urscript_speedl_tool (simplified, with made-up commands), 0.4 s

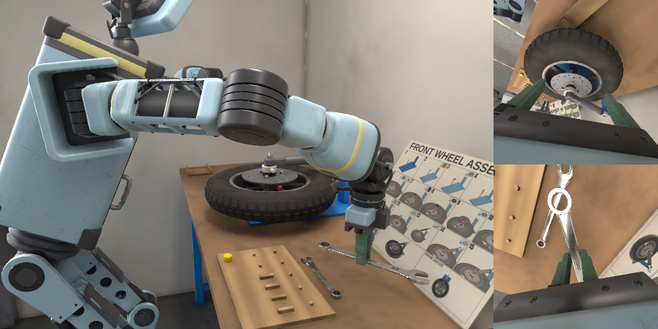R 243 383 695, 0 100 0, 60 0 80, 19. L -57 189 1241, 35 86 -36, 72 0 70, 110. Base. Camera 449, 0 25 97, 100 2 0

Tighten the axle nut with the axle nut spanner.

right: speedl(in_tool([-0.168, -0.070, 0.091, 0.00, -0.01, 1.47]), a=5)
right: rq_move(255)
left: speedl(in_tool([0.000, 0.000, 0.000, 0.00, 0.00, 0.00]), a=5)
left: rq_move(0)
set_base([0.000, 0.000, 0.000])
